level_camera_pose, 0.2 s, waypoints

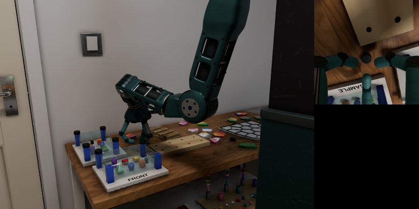R -78 348 879, 0 100 0, -33 0 -94, 34, tips 0 -25 136, 22 12 136, -22 12 136. Base. Camera 381, -1 22 98, 100 3 0
R481587470500600500467500406034t500500500i500500500m500500500 B500500500

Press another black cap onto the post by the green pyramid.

R481589470500600500463500407033m500500499 B501500500
